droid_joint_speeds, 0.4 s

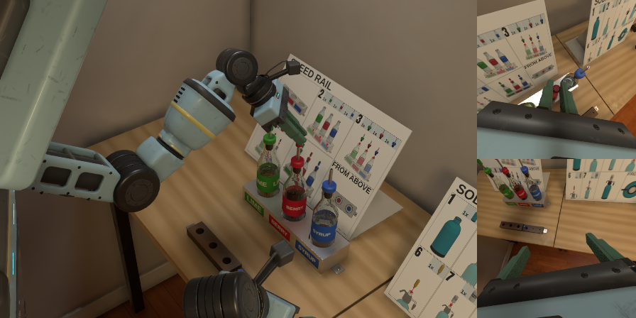R joints 63 29 -52 126 -134 88 33, 443 -50 1071, 50 42 -76, 65 -76 0, 110. L joints 57 11 16 80 23 -95 144, 641 362 1045, 59 -27 -76, -41 -91 0, 14. Torso joints 505. Base. Camera 247 -536 1794, 21 74 -64, 96 -28 0

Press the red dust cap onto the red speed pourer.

[0.00, 0.00, 0.00, 0.00, 0.00, 0.00, 0.00, 0.00, -0.02, 0.00, 0.01, -0.02, 0.00, 0.03, -0.02, 1.00, 0.000, 0.000, 0.000, 0.000]
